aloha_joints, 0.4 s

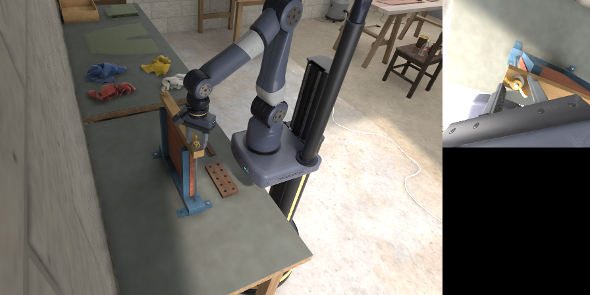R joints -11 10 104 0 66 -29, 383 63 1119, 0 -1 -100, 65 -76 1, 45. Torso joints 588. Base. Camera 670 780 1789, -35 -66 -67, -91 41 7
[-0.197, 0.173, 1.818, -0.009, 1.148, -0.501, 0.41, 0.588, 0.000, 0.000, 0.000]

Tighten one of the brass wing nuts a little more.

[-0.198, 0.175, 1.815, -0.010, 1.150, -0.500, 0.00, 0.588, 0.000, 0.000, 0.000]
